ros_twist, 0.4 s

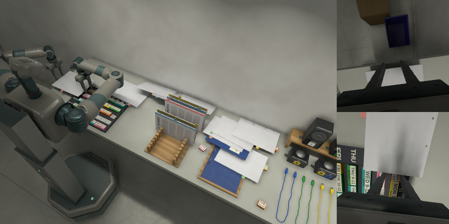R 501 166 61, -1 0 -100, 100 0 -1, 54. L 500 487 47, -1 2 -100, 100 0 -1, 54. Base. Camera -354 -1024 1387, 56 29 -77, 48 -88 2

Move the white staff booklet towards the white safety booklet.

right_twist: {linear: {x: 0.158, y: -0.166, z: -0.006}, angular: {x: 0.06, y: 0.05, z: -0.04}}
right_gripper: {position: 0.054}
left_twist: {linear: {x: 0.166, y: -0.163, z: 0.007}, angular: {x: 0.03, y: 0.04, z: -0.02}}
left_gripper: {position: 0.054}
cmd_vel: {linear: {x: 0.000, y: 0.000}, angular: {z: 0.000}}
